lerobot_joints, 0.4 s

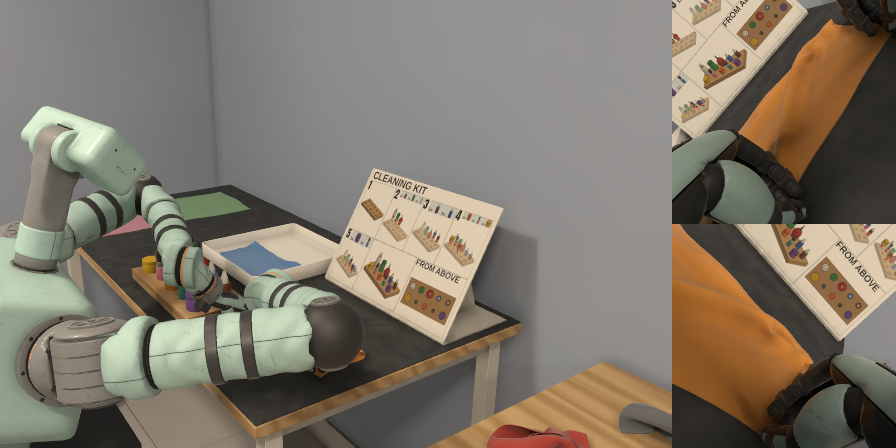R joints 105 61 -86 121 79 -89 118, 549 -107 814, 0 0 -100, 100 1 0, 5, tips 12 32 104, 18 52 106, 4 47 105. L joints 108 55 -88 133 84 -102 139, 479 75 812, 1 0 -100, -100 0 -1, 2, tips 13 -32 104, 18 -47 105, 3 -47 105. Torso joints 110. Base. Camera -42 -1032 1461, 54 78 -32, 82 -57 0
{"right_j1.pos": 104.9, "right_j2.pos": 60.8, "right_j3.pos": -86.0, "right_j4.pos": 121.2, "right_j5.pos": 78.9, "right_j6.pos": -88.7, "right_j7.pos": 118.3, "right_grip.pos": 7, "right_thumb_x.pos": 12.3, "right_thumb_y.pos": 31.8, "right_thumb_z.pos": 104.2, "right_index_x.pos": 17.6, "right_index_y.pos": 52.3, "right_index_z.pos": 106.5, "right_middle_x.pos": 3.5, "right_middle_y.pos": 47.0, "right_middle_z.pos": 105.0, "left_j1.pos": 108.0, "left_j2.pos": 55.2, "left_j3.pos": -88.1, "left_j4.pos": 132.8, "left_j5.pos": 83.5, "left_j6.pos": -102.3, "left_j7.pos": 139.3, "left_grip.pos": 3, "left_thumb_x.pos": 12.7, "left_thumb_y.pos": -32.1, "left_thumb_z.pos": 104.1, "left_index_x.pos": 17.6, "left_index_y.pos": -47.2, "left_index_z.pos": 105.2, "left_middle_x.pos": 3.3, "left_middle_y.pos": -46.9, "left_middle_z.pos": 105.0, "t1.pos": 109.9, "forward.pos": 0.0, "left.pos": 0.0, "turn_left.pos": 0.0}

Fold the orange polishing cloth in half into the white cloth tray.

{"right_j1.pos": 105.0, "right_j2.pos": 62.0, "right_j3.pos": -86.6, "right_j4.pos": 125.7, "right_j5.pos": 79.4, "right_j6.pos": -90.8, "right_j7.pos": 122.0, "right_grip.pos": 1, "right_thumb_x.pos": 13.1, "right_thumb_y.pos": 31.8, "right_thumb_z.pos": 104.2, "right_index_x.pos": 17.9, "right_index_y.pos": 43.4, "right_index_z.pos": 103.7, "right_middle_x.pos": 3.5, "right_middle_y.pos": 46.8, "right_middle_z.pos": 105.0, "left_j1.pos": 108.1, "left_j2.pos": 55.2, "left_j3.pos": -88.1, "left_j4.pos": 132.9, "left_j5.pos": 83.5, "left_j6.pos": -102.4, "left_j7.pos": 139.4, "left_grip.pos": 8, "left_thumb_x.pos": 12.6, "left_thumb_y.pos": -27.6, "left_thumb_z.pos": 105.1, "left_index_x.pos": 17.6, "left_index_y.pos": -46.8, "left_index_z.pos": 105.1, "left_middle_x.pos": 3.3, "left_middle_y.pos": -47.2, "left_middle_z.pos": 105.8, "t1.pos": 109.4, "forward.pos": -0.1, "left.pos": -0.2, "turn_left.pos": 0.0}
